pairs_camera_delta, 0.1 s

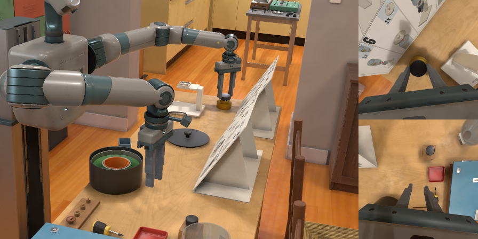R -73 170 1425, -6 92 38, -43 32 -85, 40. L 224 -122 2419, -7 92 38, -83 16 -53, 57. Base. Camera 846, 6 -93 -37

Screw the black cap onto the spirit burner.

R: position x=+0 y=+0 z=+0 | L: position x=-1 y=+7 z=+2 rotation rx=-0.1 ry=+0.0 rz=+0.0 grip=-10 | base forward=+0 left=+0 turn_left=+0.0
